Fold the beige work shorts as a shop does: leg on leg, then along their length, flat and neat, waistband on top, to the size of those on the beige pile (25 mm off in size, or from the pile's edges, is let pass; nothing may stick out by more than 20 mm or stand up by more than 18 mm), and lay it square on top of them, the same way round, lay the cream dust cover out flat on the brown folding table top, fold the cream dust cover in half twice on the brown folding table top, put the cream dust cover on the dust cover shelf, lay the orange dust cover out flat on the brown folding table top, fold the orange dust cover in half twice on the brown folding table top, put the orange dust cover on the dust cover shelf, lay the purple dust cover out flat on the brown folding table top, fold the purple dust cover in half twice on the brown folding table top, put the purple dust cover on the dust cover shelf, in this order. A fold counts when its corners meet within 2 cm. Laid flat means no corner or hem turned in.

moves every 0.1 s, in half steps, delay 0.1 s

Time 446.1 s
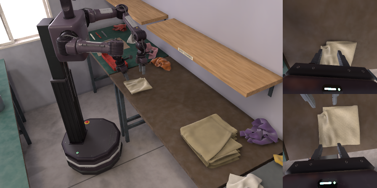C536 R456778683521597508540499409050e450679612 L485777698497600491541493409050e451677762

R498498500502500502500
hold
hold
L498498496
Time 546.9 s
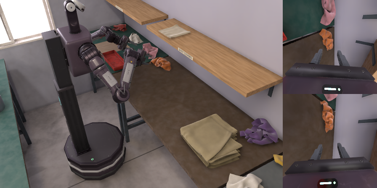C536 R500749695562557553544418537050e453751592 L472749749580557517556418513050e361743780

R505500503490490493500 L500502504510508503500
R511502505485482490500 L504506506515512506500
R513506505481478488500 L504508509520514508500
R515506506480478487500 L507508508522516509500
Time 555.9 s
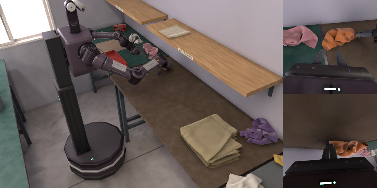C536 R536788729525571566408497539003e476734620 L492773760572568516521500402040e373731787

hold
hold
R495496488503504504500 L496496498
R490494475505510507500e491514482 L496494495499500502500
R488492458507514513500e486518466 L493492492
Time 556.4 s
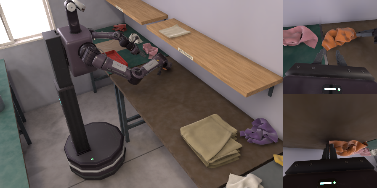C536 R535788727526570566409494541003e475735617 L491773760571568515521500402040e373731787

R485492450508516515500 L491490491
R484490447509518518500 L491490491499500502500
R483488446509520518500 L492490489
R483488446509520518500 L493490487501500503500
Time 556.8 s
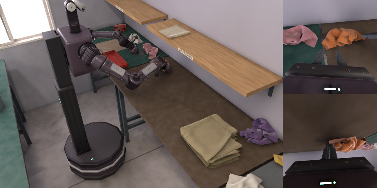C536 R532786716526569567417481552002e471738606 L490771758571569515521500402040e373731787

R481488445509518518500 L491490486
R480488447509516518500 L489490486499500502500
R481488450509516518500 L489492486498502504500
R481486450509518518500 L489490486
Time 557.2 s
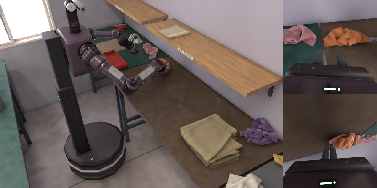C536 R529783704526568568428466561002e466738594 L488769755569570515521500402040e375731786

R480486451509518518500 L489490481498502504500
R478486451509516518500 L490490477500504504500
R478486451508516520500 L489490474500504504500
R478486451506516519500 L488490476498504504500
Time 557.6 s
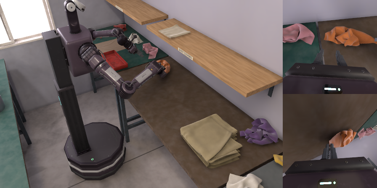C536 R525781695526567569441454567002e462737586 L486768751568572513519500402040e377731786

R477486452506514519500 L490490477498504504500
R475484451505514521500 L490490475500506504500
R475484451503514520500 L489490474500506504500
R477482452504514518500 L489490474500504504500
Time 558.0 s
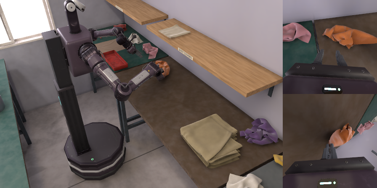C536 R520778684524568569457443570002e458733576 L484766745566574510515500401040e380731785

R475480451503516517500 L490490475500504504500
R475480451501514516500 L490492475499504506500
R476478454501514516500 L490494477499504506500e527490496
R477476457501514516500 L491494478500504504500e525482499
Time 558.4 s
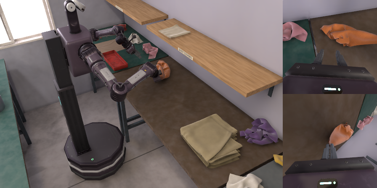C536 R515773672522570568475437573002e452723565 L482764739563577507511500401040e386730783

R475474456501512516500 L489492478500504504500e523480498
R476474454499512515500e484442469 L489492478499504506500e525482495
R474472458499512515500e484436474 L491494478499504506500e527482496
R474474467499510515500e480476483 L493494478500502504500e524482497
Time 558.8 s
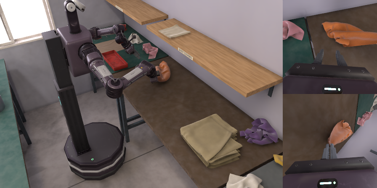C536 R510768662521573566491435575002e448708557 L481762734560580505508500400040e392726783

R478476468500510513500e473524491 L493494483500502504500e521480498
R478474464501510512500e468538493 L493494483499504506500e521476499
R474468462501510512500 L492494480499504506500e522470500
R473464461500510513500 L493494478500502504500e524464501
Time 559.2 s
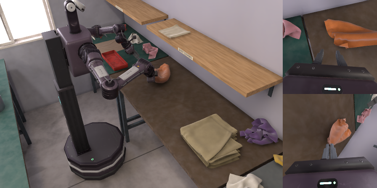C536 R505762654518574564504434575002e440716556 L480761730557582503506500400040e396720783

R474464462499510515500e482512495 L493494478499502506500e523466498
R478468468498508513500e489500495 L491494482499504506503e519470498
R484478478498504508500e496494495 L493496487e512476499
R489486490500502504500e499492497 L496498494e507486499
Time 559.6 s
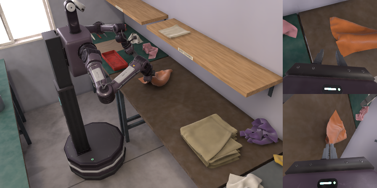C536 R501755646515576563516435575002e436719555 L478761725554584502504500400040e400714783

R495492497 L496498498499500502500
R496498498499500502500 L497500501499500502495
hold
R497498501
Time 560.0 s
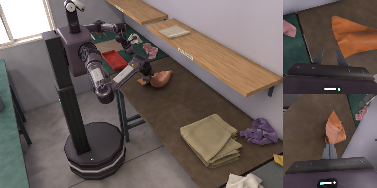C536 R500754645514577563518436575002e436718554 L478761724553585502504500400043e401713783

L497498501501500498505
hold
L497498501500500500500
hold
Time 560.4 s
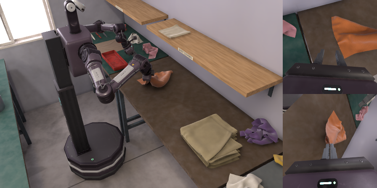C536 R500754645514577563518436575002e436718554 L478761724553585502504500400038e401713783

L497498501
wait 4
R496498503 L496500503
hold
hold
hold
L496502494500508500500
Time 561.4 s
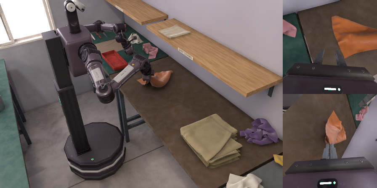C536 R500754646514577562518436575002e436718554 L478761725553585502504500400038e401713783

L496506487501516498500e492494507
L495512479499524497500e485490512
L495516475499530497500e480500512
L496520473499532497500
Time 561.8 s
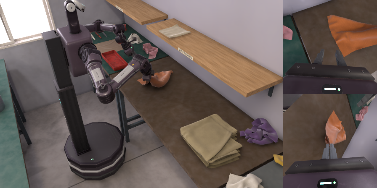C536 R500754646514577563518436575002e436718554 L478763721553584495489500401038e398712785

L497522471499532497500
L497522471498532495500
L497524471498534495500e478530504
L496524473497534496500
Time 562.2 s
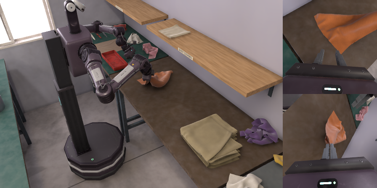C536 R500754646514577563518436575002e436718554 L478768715553583481465501406038e394717786

L498524474496532495500
L498524472496532494500
L498526470496532494500
L499528470495532493500
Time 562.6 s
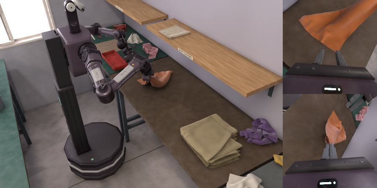C536 R500754646514577563518436575002e436718554 L478774708549581466443500418038e392721785

L500530473495532493500
L499530475495532493500
L500530473495532493500
L499530475493530492500
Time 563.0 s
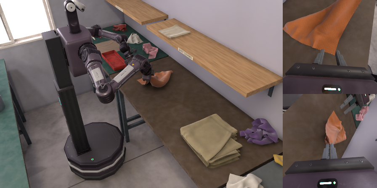C536 R500754646514577563518436575002e436718554 L478781702542577452424501435038e392724784

L498528477494528490500
L498522481495522493500
L498514490496514495500
L497504496
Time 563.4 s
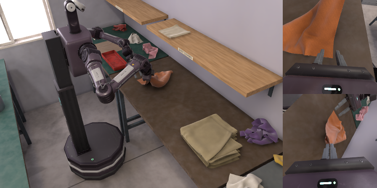C536 R500754646514577562518436575002e436718554 L479787697536572441413503450038e393726782

L498500499500502500500
hold
hold
L496504498
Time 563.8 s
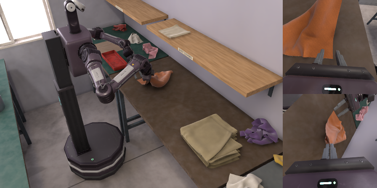C536 R500754646514577563518436575002e436718554 L479788697535572440412503452038e394726782

L497510496
L498520495
L498524495
L496520495
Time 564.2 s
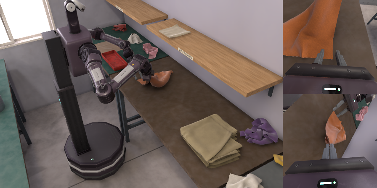C536 R500754646514577563518436575002e436718554 L479791696535572440412503452038e394728780

L496510498
L496504498
hold
L496504498500500500495
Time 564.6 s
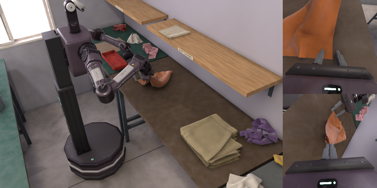C536 R500754646514577563518436575002e436718554 L479793696536572440412503452038e394729780

hold
L496506498
hold
L500506500500500500494
L502506501
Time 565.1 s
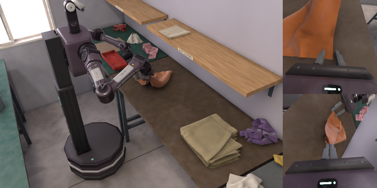C536 R500754646514577563517436575002e436718554 L478793695536571440412503452034e394729780

L502506501502500501493
L503506504
L501506503501500503495
L504506505
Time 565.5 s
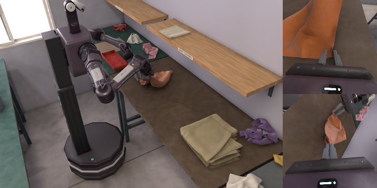C536 R500754646514577563518436575002e436718554 L480793696536572440412504452016e395729780

L503506504500500500495
R497498501 L504506505
L503506504502500501497
L504506505
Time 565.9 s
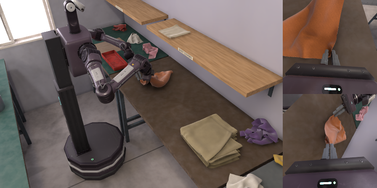C536 R500754646514577563517436575002e436718554 L481792696536571440412504452007e395728780

L502506505
L504506506
L505506507
hold
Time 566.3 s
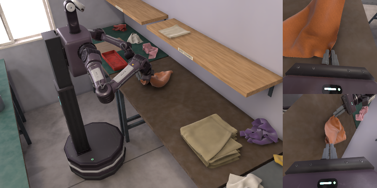C536 R500754646514577563518436575002e436718554 L482792696535572440412504453006e396728779

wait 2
L500506504
L500502504
L499496506
L499486506
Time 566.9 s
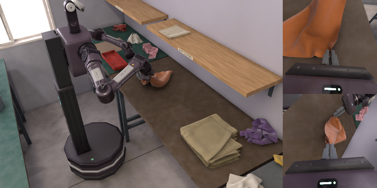C536 R500754646514577563518436575002e437718554 L482792697535572440412503452005e396728779

L497476505500500500495
L495474504
L495476502
L496482500
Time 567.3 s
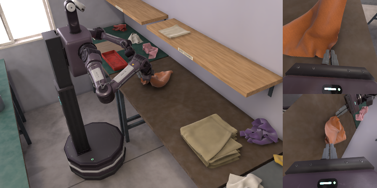C536 R500754646514577563518436575002e436718554 L482787698535572440412503452005e395726781

L497488501
hold
hold
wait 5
R497500501e498490499 L497500501e502494496
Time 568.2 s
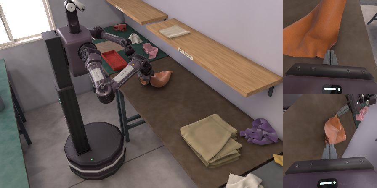C536 R500754646514577563518436575002e436718554 L482786698535572440412503452002e395725781

Re498482499 Le500488496
Re496480500 Le501486494
Re496478500 Le501486494
Re496472500 L497500501e502482492
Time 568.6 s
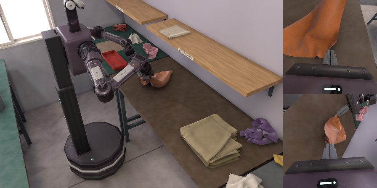C536 R500754646514577563518436575002e435714555 L482786698535572440412503452002e395722780

Re496470498 Le501478489
Re496464498 Le503478490
Re496464498 Le503476490
Re496462500 Le504476488
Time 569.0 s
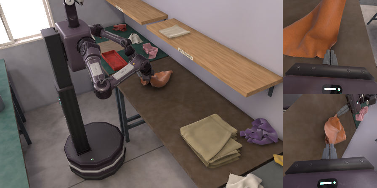C536 R500755646514577562518436575002e434707554 L482786698535572440412503452002e395717778

Re498460499 Le504474488
Re498462499 Le505476487
Re500462500 Le505476487
Re502462501 Le505474487
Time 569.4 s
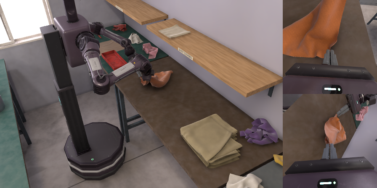C536 R500755646514577563518436575002e433699554 L482786698535572440412503452002e396712776

Re502460501 Le506474485
Re504460502 Le506474485
Re504466502 Le505478487
Re504472502 L497498501e505482487
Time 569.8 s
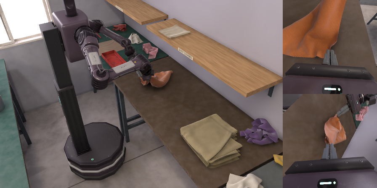C536 R500755646514577563518436575002e433691555 L482786698535572440412503452002e396706773

Re504478502 Le505484489
R497494501e504482502 Le505486491
Re504486502 L499496502
hold
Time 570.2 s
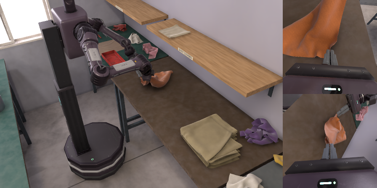C536 R500754646514577563517436575002e433687555 L482786698535572440412503452002e397703771

hold
hold
hold
hold
L497498501
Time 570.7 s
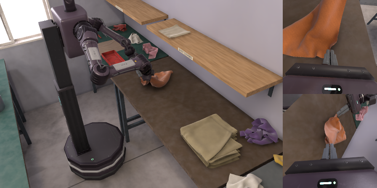C536 R500754646514577563518436575002e433687555 L482786698535572440412503452002e397703771

hold
R494498504502504505500 L491494504
R490500506503506513500 L486488509499500502500
R486502511503510520500 L481480515501502503500
R484502514502514526500 L476474521501504503500
